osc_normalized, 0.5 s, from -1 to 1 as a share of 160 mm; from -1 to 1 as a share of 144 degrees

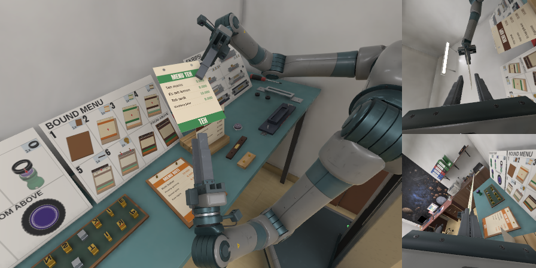R 523 300 1193, -25 91 -32, 61 -10 -79, 0. L 412 440 1092, 60 -60 54, 61 -9 -79, 35. Base. Camera 124 747 1454, 53 -57 -63, -77 -64 -5

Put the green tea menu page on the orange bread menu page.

[0.002, 0.003, 0.004, 0.000, 0.000, 0.000, 1.00, 0.095, -0.089, 0.081, -0.001, 0.000, -0.004, 0.46, 0.000, 0.000, 0.000]
